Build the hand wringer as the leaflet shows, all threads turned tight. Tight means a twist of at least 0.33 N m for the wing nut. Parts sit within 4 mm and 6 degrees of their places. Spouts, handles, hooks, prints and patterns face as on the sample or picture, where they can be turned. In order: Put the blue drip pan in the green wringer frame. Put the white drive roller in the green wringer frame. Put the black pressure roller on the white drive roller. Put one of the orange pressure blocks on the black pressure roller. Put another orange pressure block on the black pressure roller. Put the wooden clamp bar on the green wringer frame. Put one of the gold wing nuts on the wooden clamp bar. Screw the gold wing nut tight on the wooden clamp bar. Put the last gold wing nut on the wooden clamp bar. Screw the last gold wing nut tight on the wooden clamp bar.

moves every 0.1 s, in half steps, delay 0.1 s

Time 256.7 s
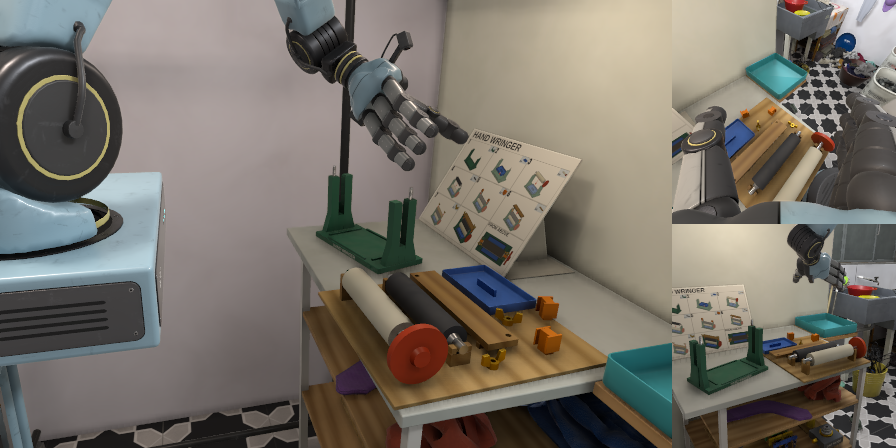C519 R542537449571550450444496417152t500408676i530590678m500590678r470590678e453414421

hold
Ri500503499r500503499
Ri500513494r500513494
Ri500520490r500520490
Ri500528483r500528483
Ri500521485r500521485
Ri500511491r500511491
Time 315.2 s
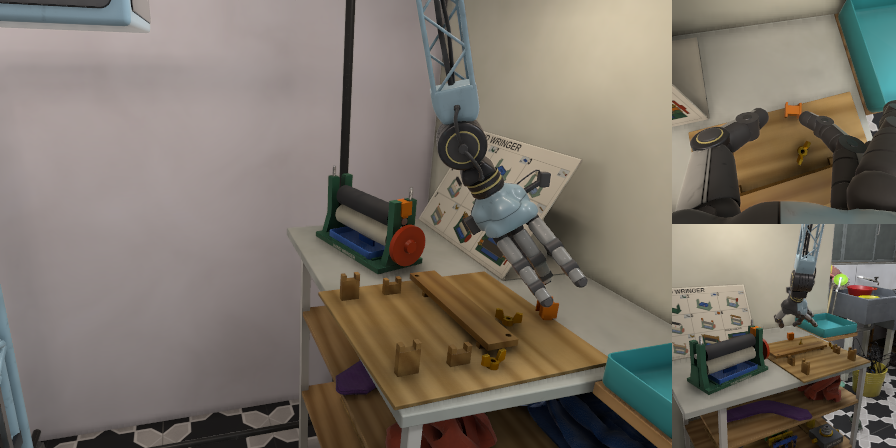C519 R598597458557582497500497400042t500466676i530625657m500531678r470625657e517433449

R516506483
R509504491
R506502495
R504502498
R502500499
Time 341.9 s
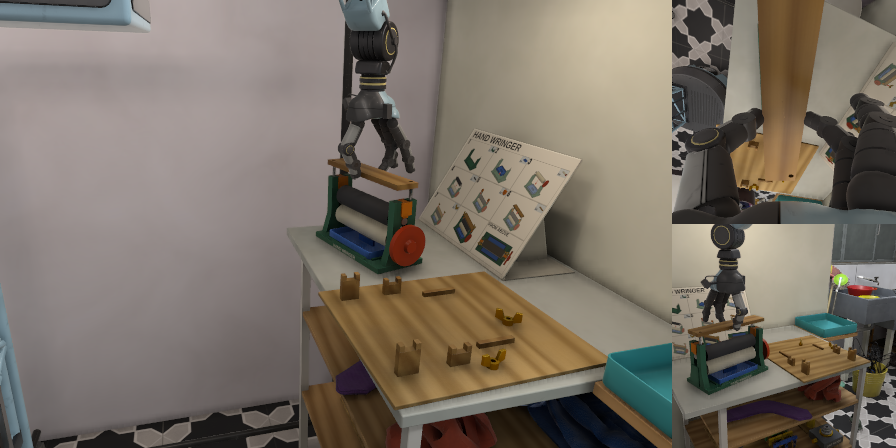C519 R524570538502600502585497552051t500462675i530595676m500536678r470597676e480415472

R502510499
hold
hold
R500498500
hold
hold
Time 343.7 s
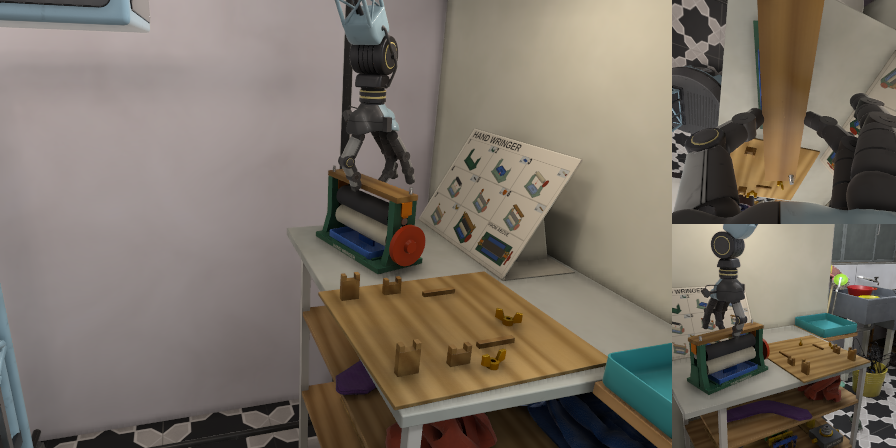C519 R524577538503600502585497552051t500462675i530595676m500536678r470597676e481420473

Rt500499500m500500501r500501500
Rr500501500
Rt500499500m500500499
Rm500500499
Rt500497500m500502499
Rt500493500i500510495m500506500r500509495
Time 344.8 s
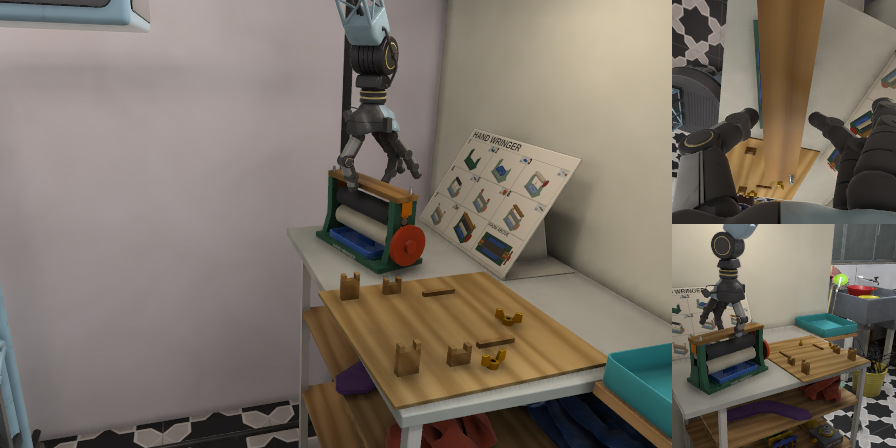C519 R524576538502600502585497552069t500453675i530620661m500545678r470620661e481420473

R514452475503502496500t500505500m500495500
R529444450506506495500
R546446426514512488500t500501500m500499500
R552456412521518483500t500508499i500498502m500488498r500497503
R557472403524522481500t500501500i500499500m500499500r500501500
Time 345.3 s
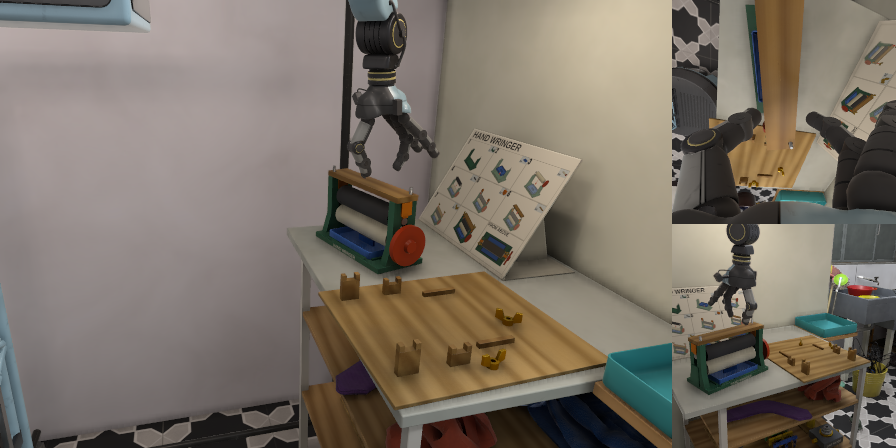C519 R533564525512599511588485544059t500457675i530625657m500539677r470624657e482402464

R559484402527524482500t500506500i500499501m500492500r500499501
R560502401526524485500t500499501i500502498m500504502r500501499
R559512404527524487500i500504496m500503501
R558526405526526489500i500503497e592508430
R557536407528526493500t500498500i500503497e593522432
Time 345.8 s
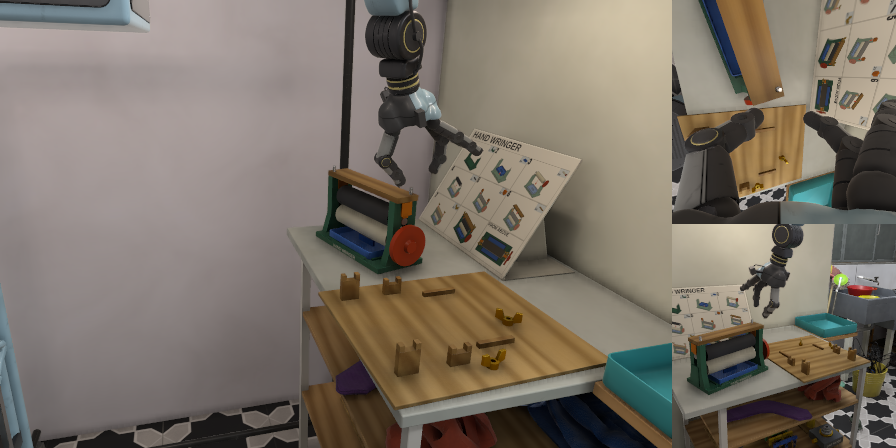C519 R548564500529591529592465518056t500460676i530622659m500539678r470624657e498394448

R556546410528528497500e589538440
R555554413528530502500t500499500e591550440
R552560416523530506500
R550562420521528510500
R552562421516528514500
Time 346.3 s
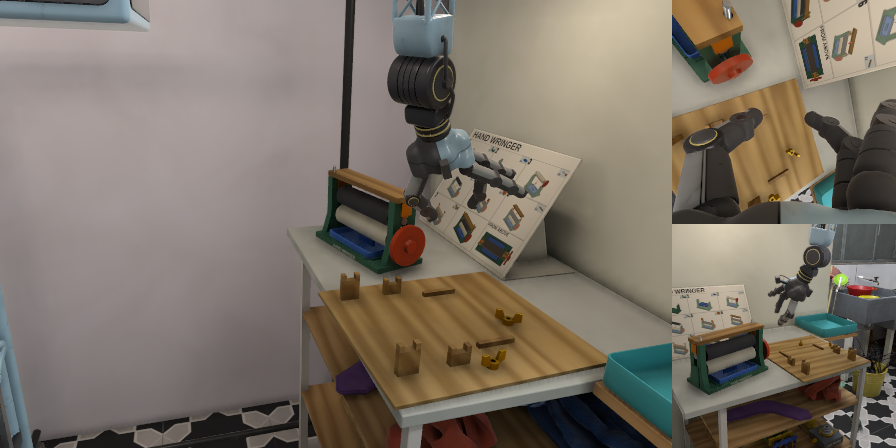C519 R562578478536584539593466486058t500458676i530622659m500539678r470624657e522407430

R553564418514528520500
R556564419510528524500
R555564417505528529500
R551560423500524527500
R544554431499518521500
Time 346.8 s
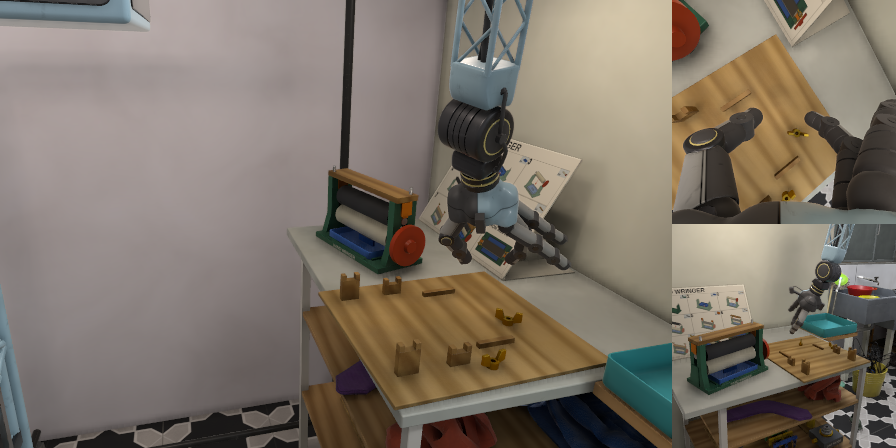C519 R576595457528589537591488461058t500458676i530622659m500539678r470624657e542423401

R533540450498510514500
R523526466499506507500
R513514480499502503500
R506508490
R503504496498500501500
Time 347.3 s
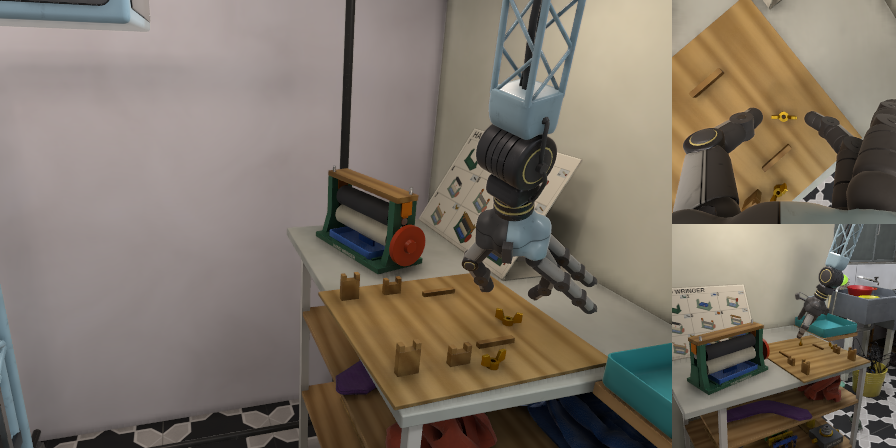C519 R582601449523591535590494456058t500458676i530622659m500539678r470624657e546430391

R501502497
hold
hold
hold
hold
hold
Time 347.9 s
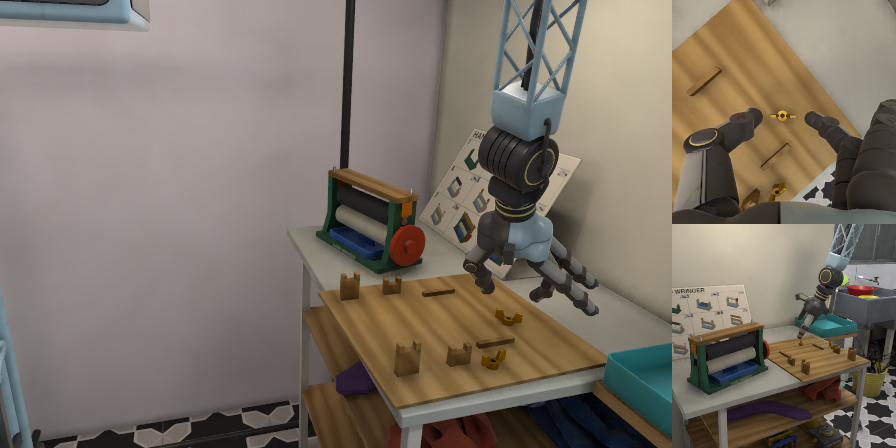C519 R582602448523591534590494456058t500458676i530622659m500539678r470624657e546430391

hold
R500500500
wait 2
R500510500
R501520497500502500500
R501532497
R501538497
R499538498
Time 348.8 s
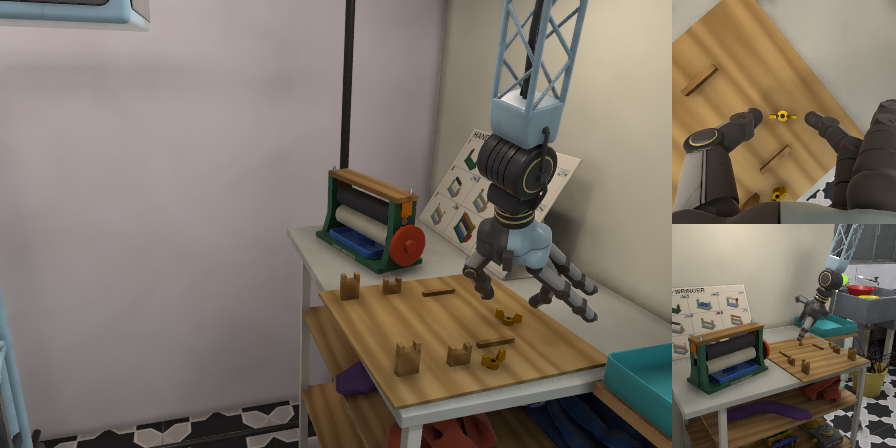C519 R582607448523591534589494455058t500458676i530622659m500539678r470624657e547435392

R501530497
R502520499
R500510500
hold
hold
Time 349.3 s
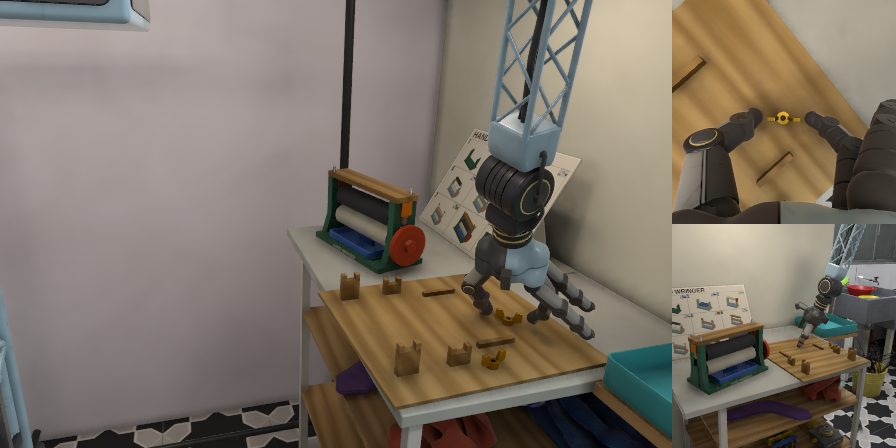C519 R582612448523591534589494455058t500458676i530622659m500539678r470624657e547440392

R499500498t500504500i500503498m500496500
Rt500505500m500495500
Rt500505500m500495500
Rt500505500m500495500
Rt500505500m500495500
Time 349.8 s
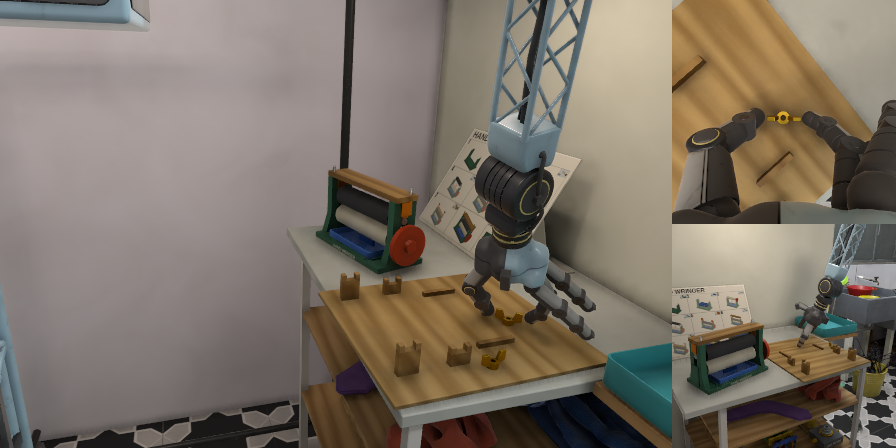C519 R582612448523591534589494455049t500463676i530624657m500535678r470624657e547440392

Rt500505500m500495500
Rt500502500m500499500
Rt500503499i500499501m500494498r500499501
Rt500507498i500493506m500488497r500493506
Rt500510497m500484495
R500500500i500492506m500485496r500492506
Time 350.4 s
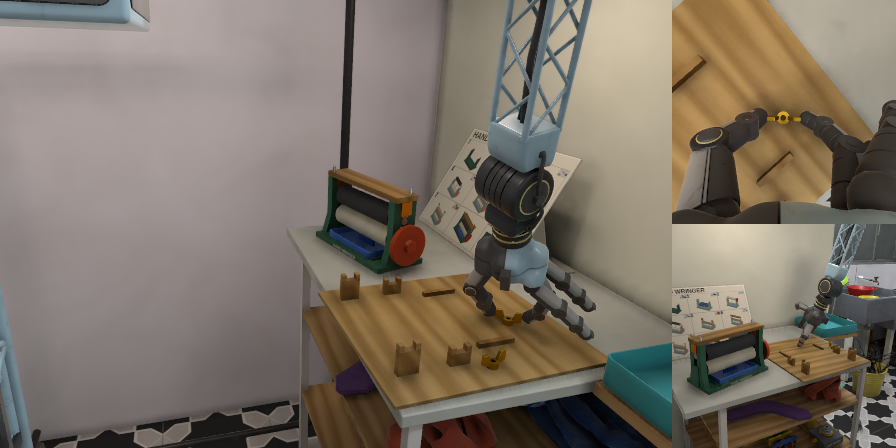C519 R582612448523591534589494455042t500466676i530621660m500531678r470621660e547440392

Rt500510498i500492506m500485496r500492506
Ri500492506r500492506
Ri500492505r500492505
Ri500492505r500492505
R500492500i500492505r500492505
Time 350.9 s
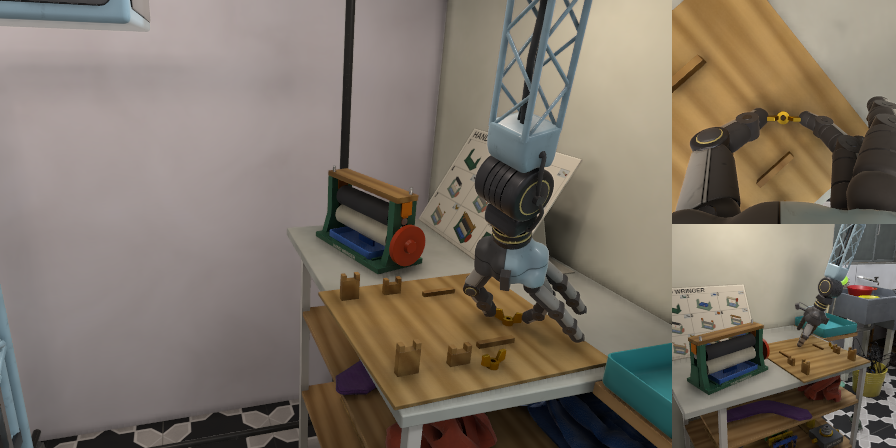C519 R582613448523591534589494455041t500466676i530609669m500530678r470609669e547440392

R498478501i500492505r500492505
R494460510i500492504r500492504
R483444524
R470432539i500495502r500496502
R460422553t500510497i500496502r500496501
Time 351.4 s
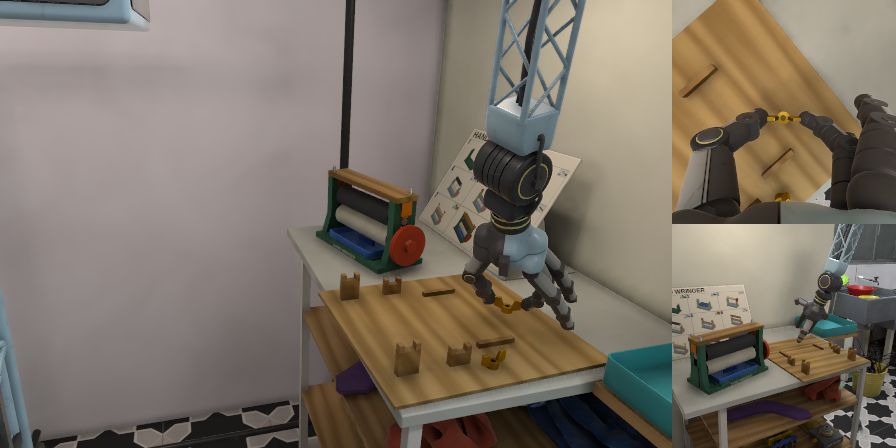C519 R580604451524591534589494455041t500466676i530598675m500530678r470598675e545429396

R453418563e455416571
R451420567500502500500
R448424570
R446428571
R445434574498500501500
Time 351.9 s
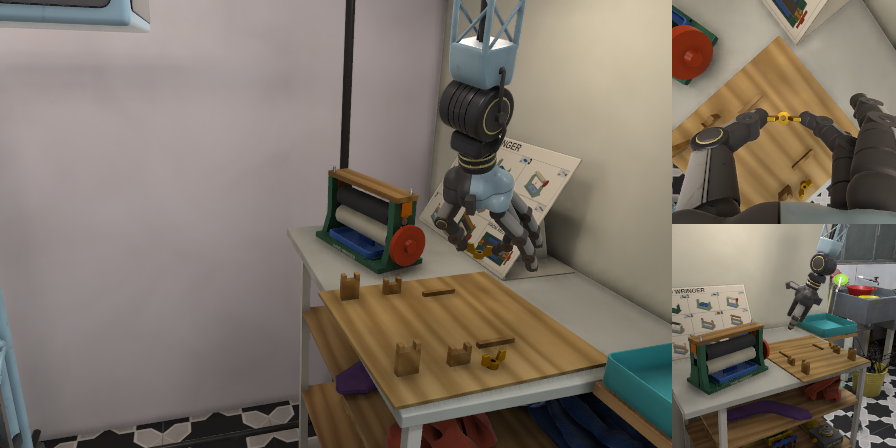C519 R568583468524591534589494454041t500467676i530594676m500531678r470594676e532409414

R442440578
R438446582
R439454584500502500500
R437460585
R434468588
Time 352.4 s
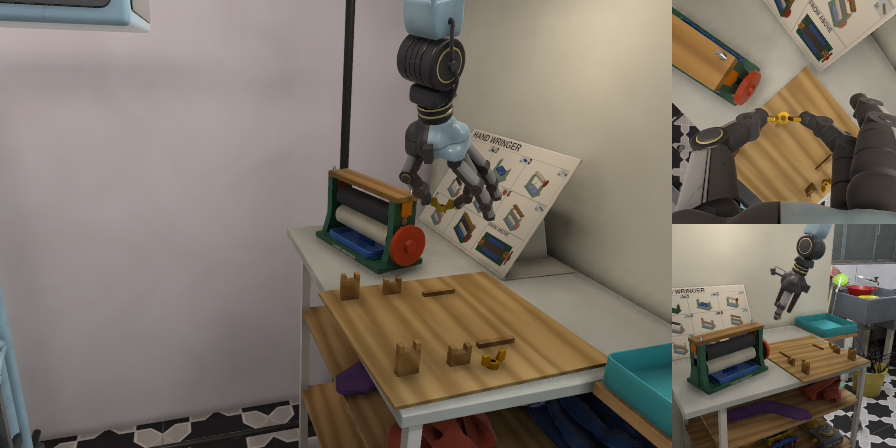C519 R552569488524591534588494453041t500467676i530594677m500531678r470594676e514397433

R433474589
R431480590
R433486591500502500500
R432492594
R432496592
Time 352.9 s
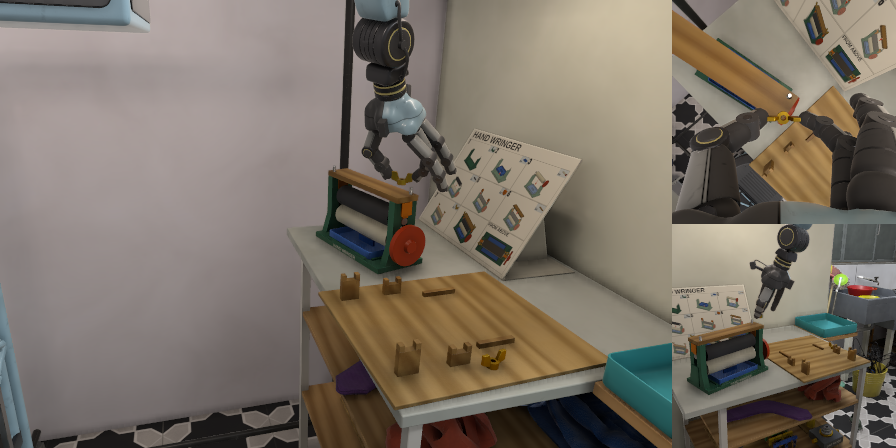C519 R535564512524591534588494452041t500467676i530594677m500531678r470594676e493394452

R432498592499500498500
R431498590499502498500
R432498592
R432498592
R432500592
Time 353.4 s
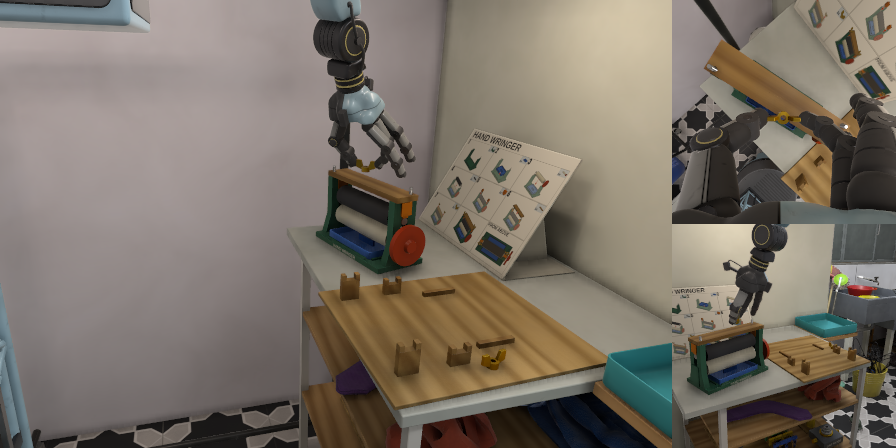C519 R517563536525591533587494452041t500467676i530594677m500531678r470594676e468398470

R437498585
R444498572
R460498553
R475500535500502500500
R487500518
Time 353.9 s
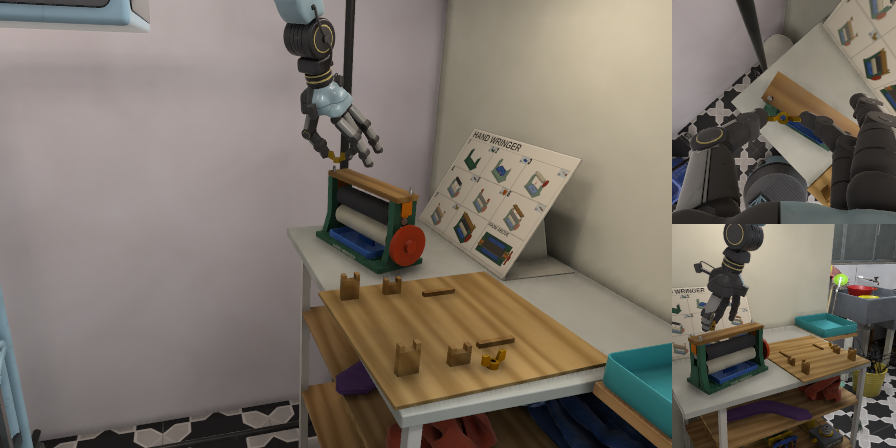C519 R503563555525591533587494452041t500467676i530594677m500531678r470594676e448405479

R494498510
R496498504
hold
R500500500
R500500500
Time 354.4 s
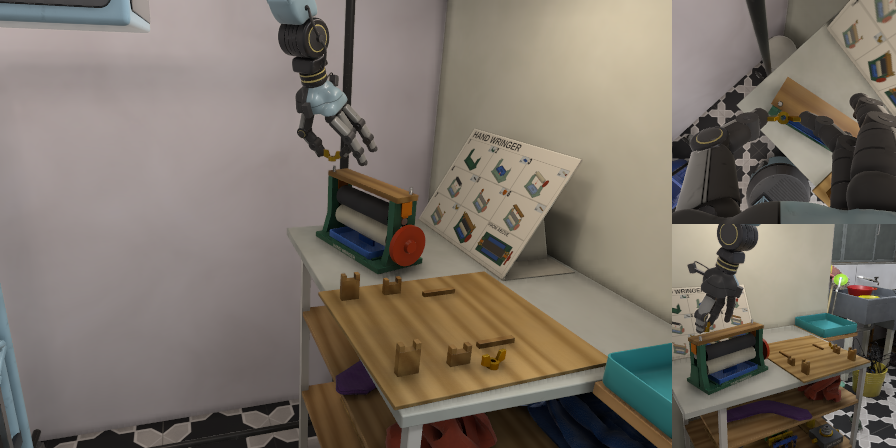C519 R501563557525591533587494451041t500467676i530594677m500531678r470594676e446406479

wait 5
R501498497
hold
hold
hold
R504506507
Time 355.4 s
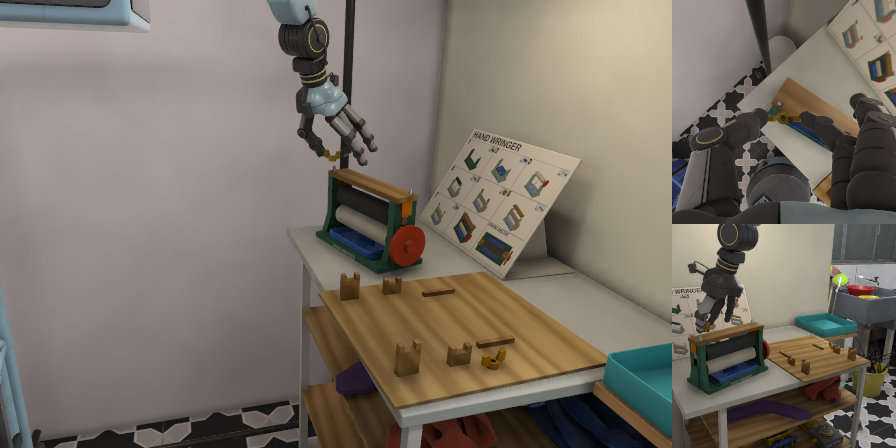C519 R501563557525591533587494451041t500467676i530594677m500531678r470594676e446405479

R508512516498498501500
R510516520e509524509
R510516520498498501500e509524509
R505514515e505520506
R501512506e503516505
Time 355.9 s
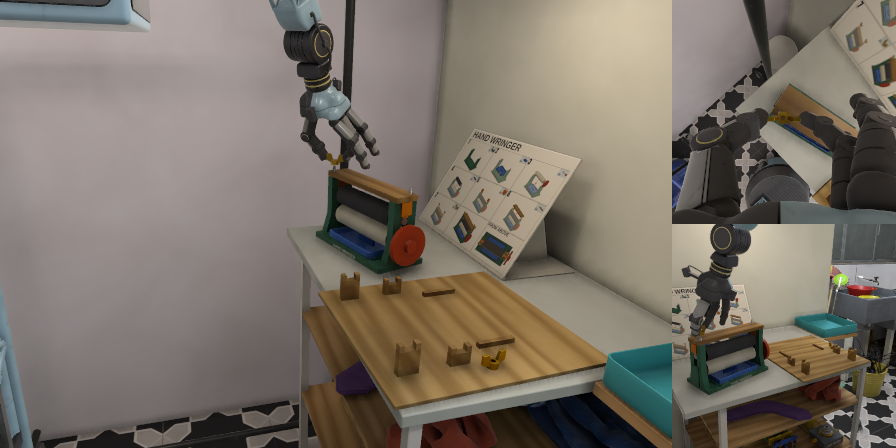C519 R503567561524592532588494452041t500467676i530594677m500531678r470594676e448411481

R500512500e502510504
R501512497e504508503
R499514498e504510503
R500514500e502510504
Re502510504
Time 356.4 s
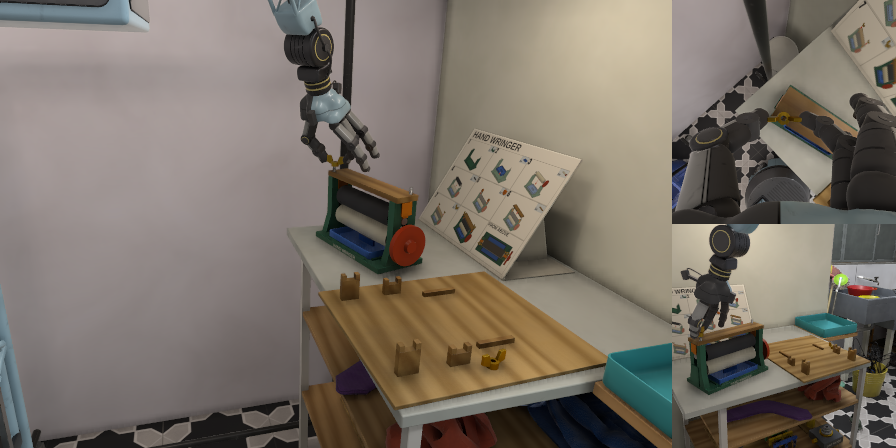C519 R503568562524592532588494452040t500468675i530594677m500531678r470594676e448412482

hold
hold
hold
R499504498
R499498498
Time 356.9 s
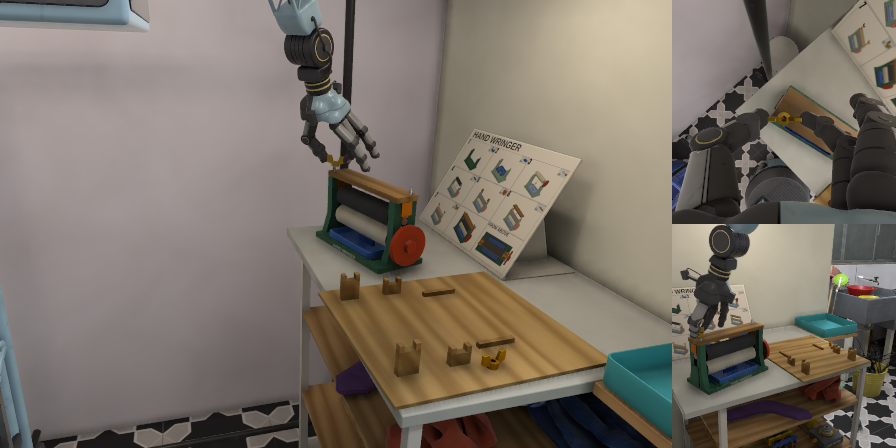C519 R503568562524592532588494452041t500468675i530594677m500531678r470594676e448412482

R499494498
R498492501
R498492501
hold
hold
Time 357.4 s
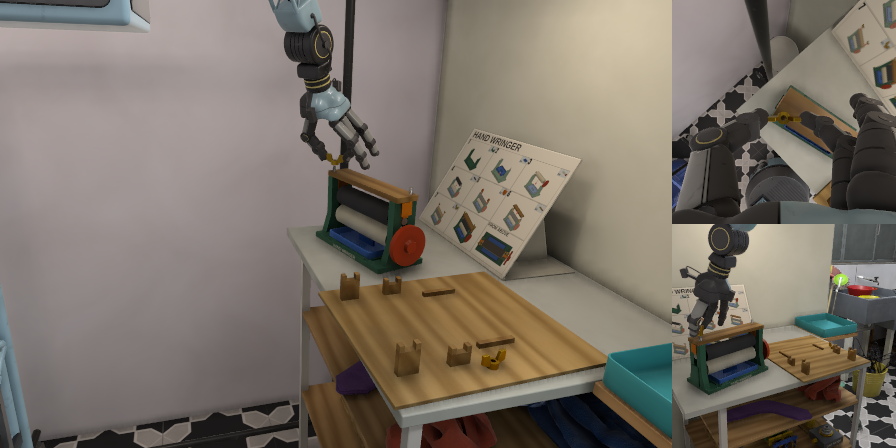C519 R503567562524592532588494452041t500467675i530594677m500531678r470594676e447411481

hold
R499502498
hold
R499506498
R500508500
R500510500
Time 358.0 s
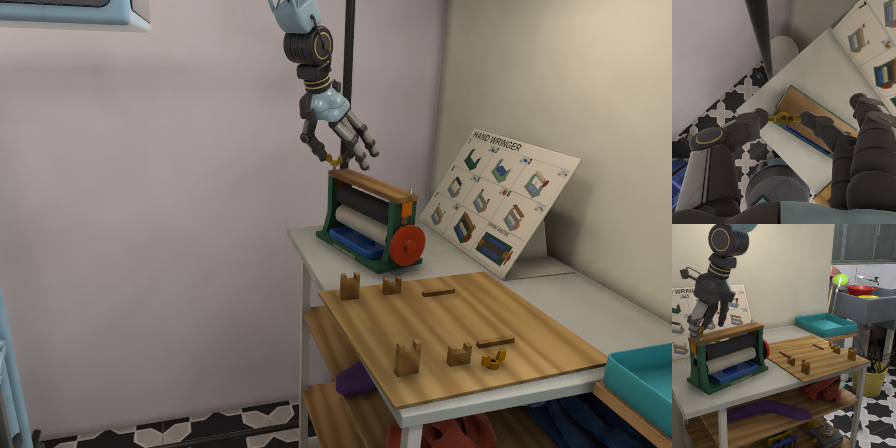C519 R503568562524592532588494452041t500467675i530594677m500531678r470594676e448412482

R500510500
R499508498
R499506498
hold
hold
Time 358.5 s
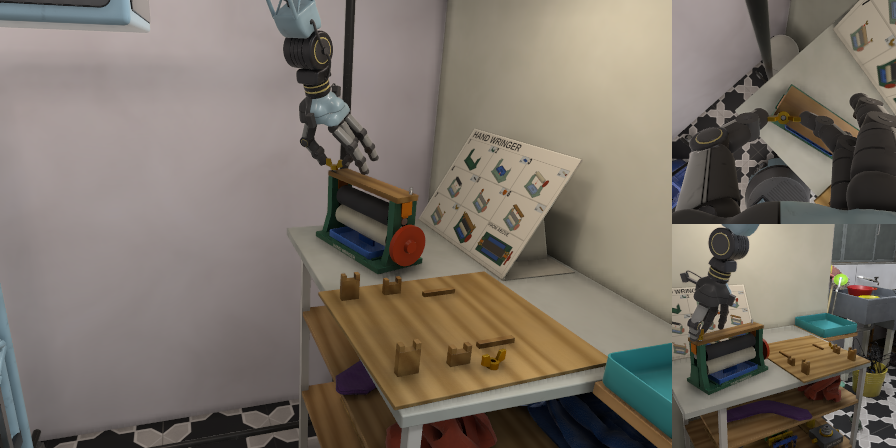C519 R503570562524592532588494452043t500466675i530594677m500532678r470594676e448413482

hold
Rt500507499m500488497
Rt500502499m500496499
Rt500499500m500501500
hold
Rm500501500
Rt500499500m500501500
Rt500497500i500504498m500503500r500504498
Rt500495500m500505500
Rm500504500
Ri500514492m500502500r500512494
R502498504498500501500i500519489r500520489
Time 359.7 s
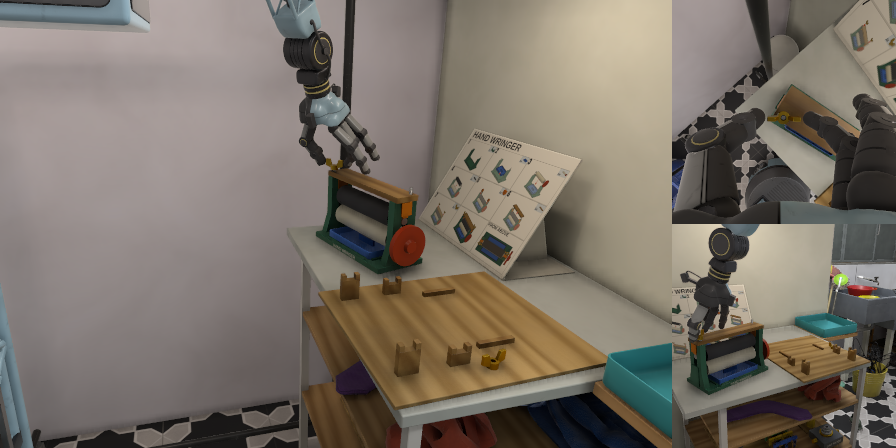C519 R503570562524592532588494452053t500461675i530601673m500537678r470600673e448413482

R512496525491500509500i500519488r500519488
R517494547482500518500i500514490r500513490
R493494553474500520500i500509493r500509493
R462496541472498516500
R468496503477496512500i500503497r500504497
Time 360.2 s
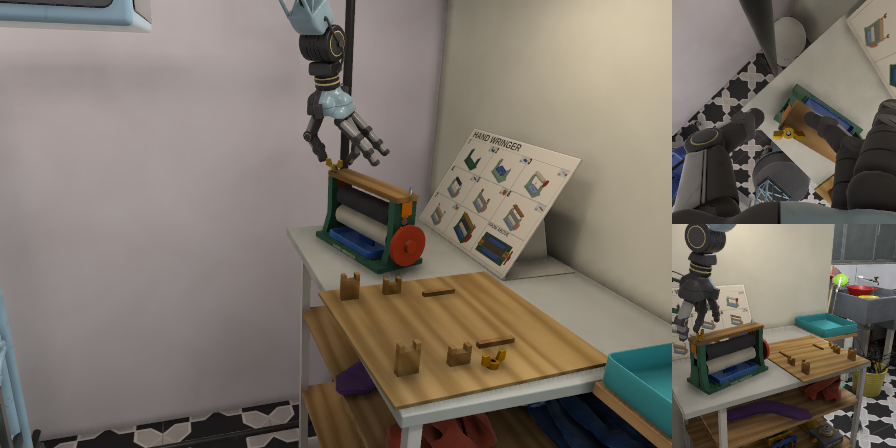C519 R501569571512598516588497453054t500461675i530623659m500537678r470623658e447424486

R499498462482492509500
R507500441490490507500r500501499
R485498443497488504500i500504496
R456498461500488500500i500504496
R443500484500490500500
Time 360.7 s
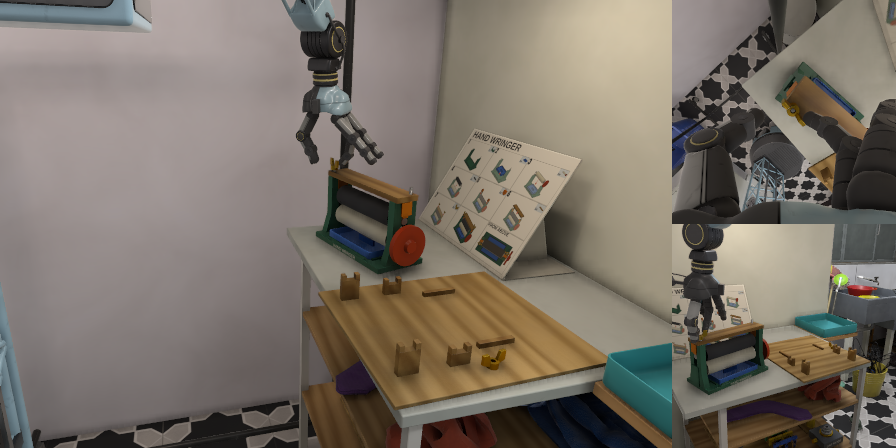C519 R497569560507599509592497462055t500461675i530622660m500538678r470624657e448419484

R449500510498490501500i500504496
R463500529498490501500
R482500545500488500500
R504500549500488500500m500496499
R531498540500490500500m500495499
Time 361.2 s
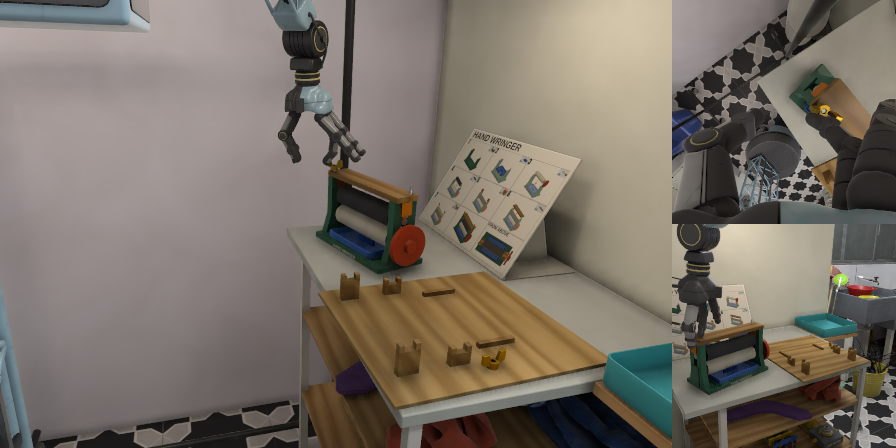C519 R489569568506599509596497471054t500461675i530622660m500538678r470624657e445422486

R550502520500490500500
R555502493500488500500
R549502469501488502500m500503501
R528500448503490501500
R506500439503490501500m500505501
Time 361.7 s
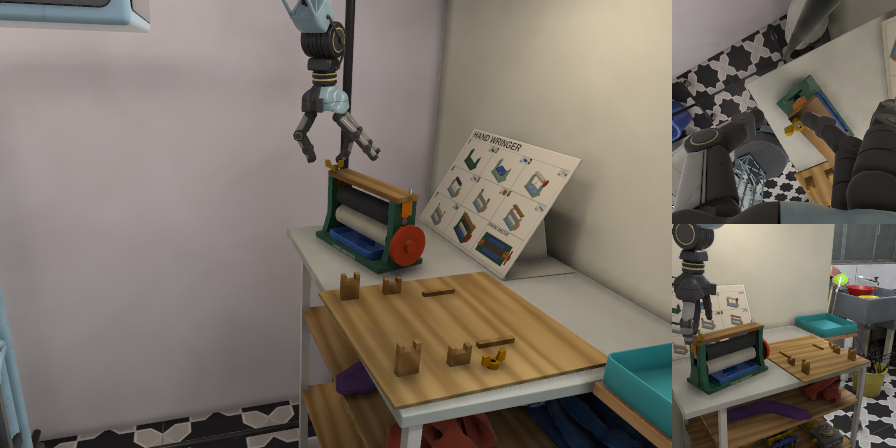C519 R500569565505599510598497480050t500461675i530622660m500534677r470624657e453423484

R478498446500490500500m500505501
R458498460498490501500
R447500488500488500500
R448500512500488500500
R463500534498490501500m500497500
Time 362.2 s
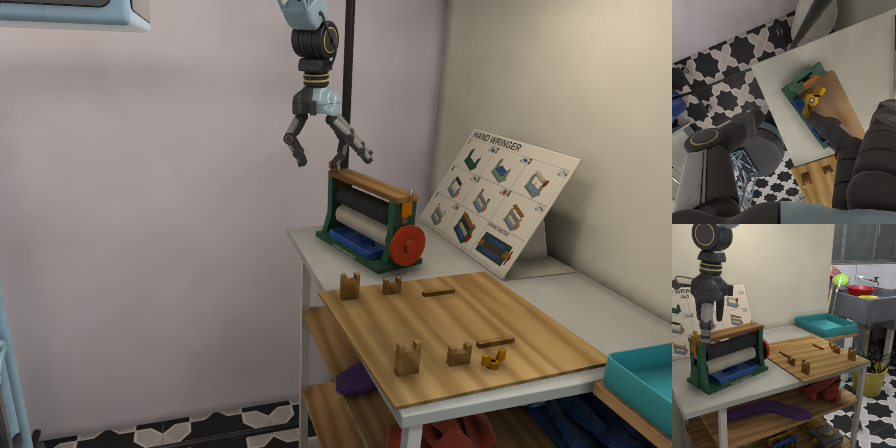C519 R490569559504599511599497490058t500461675i530622660m500542679r470624657e451415482

R483500546498490501500m500495500
R511500548500490500500m500494499
R533500540500488500500m500495499
R552500515500488500500
R558502491501488502500
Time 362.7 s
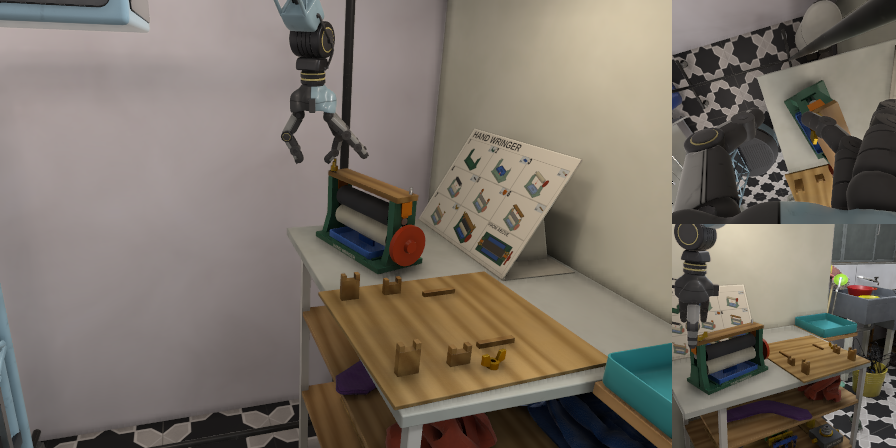C519 R493569568503599510600497500050t500461675i530622660m500534677r470624657e453423484

R548502465503490501500m500503501
R530500447502490499500m500504501
R500498442500490500500m500504501
R476498447500488500500m500504500
R458500465500490500500
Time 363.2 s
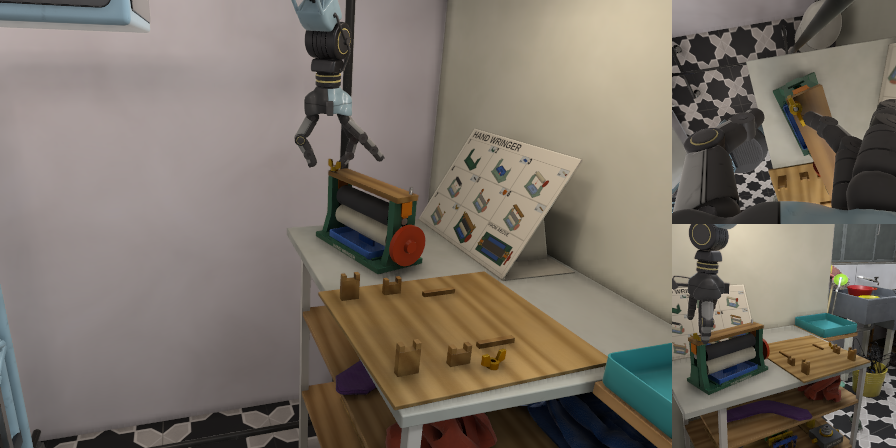C519 R498570557502599511599497510055t500461675i530622660m500539679r470624657e460415480

R447500488500490500500
R452500515498490501500
R464500536498488501500m500496500
R490500547498488501500m500495499
R513500549500488500500m500494499
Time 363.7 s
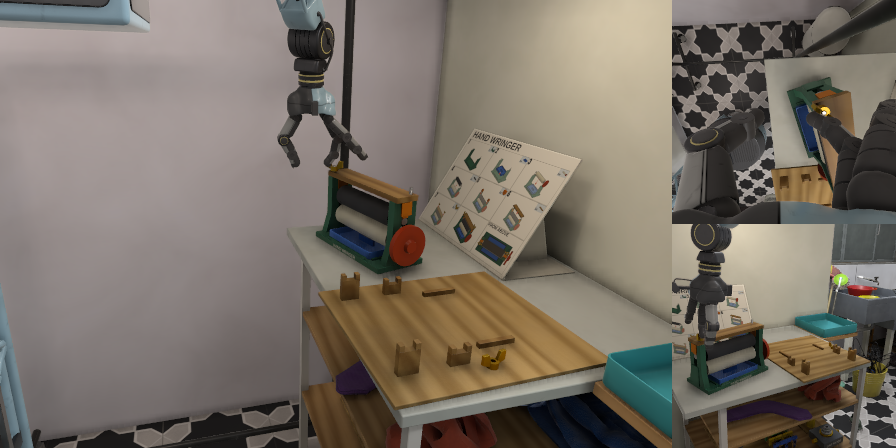C519 R488570561501599511598497519054t500461675i530622660m500538678r470624657e456416482

R540500536500490500500
R554502514501490502500
R556502486501488502500m500502501
R545500464500488500500m500504501
R523500448497490499500
